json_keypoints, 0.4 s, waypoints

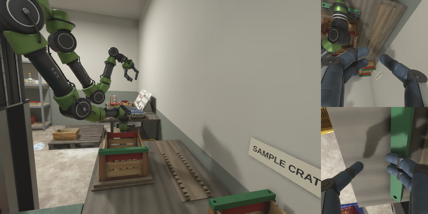R 427 233 27, 0 -7 -100, 0 -100 7, 39, tips 0 -28 145, 12 27 147, -12 29 147. L 500 336 470, 32 -43 -85, 95 22 24, 18, tips 0 18 145, 12 -17 146, -12 -17 146. Base. Camera 393 -850 490, 26 95 -18, 97 -25 6
{"right": {"points": [427.6, 241.8, 146.7, 427.0, 262.4, 24.9, 426.9, 203.5, 29.2], "thumb": [0.0, -28.1, 145.0], "index": [11.5, 27.4, 146.8], "middle": [-11.5, 28.7, 146.6]}, "left": {"points": [462.1, 387.9, 571.7, 517.8, 340.5, 474.7, 482.0, 332.4, 465.5], "thumb": [0.0, 18.0, 145.4], "index": [11.5, -16.8, 146.4], "middle": [-11.5, -17.2, 146.4]}, "base": [0.0, 0.0, 0.000]}

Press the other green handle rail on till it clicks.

{"right": {"points": [440.1, 213.0, 155.9, 427.5, 235.5, 35.3, 427.6, 178.7, 38.1], "thumb": [0.0, -27.8, 145.0], "index": [11.5, 26.6, 146.9], "middle": [-11.5, 27.3, 146.4]}, "left": {"points": [464.6, 387.6, 572.5, 518.9, 340.2, 474.7, 482.7, 332.3, 465.9], "thumb": [0.0, 17.5, 145.4], "index": [11.5, -16.5, 146.4], "middle": [-11.5, -17.0, 146.4]}, "base": [0.2, -0.4, 0.000]}
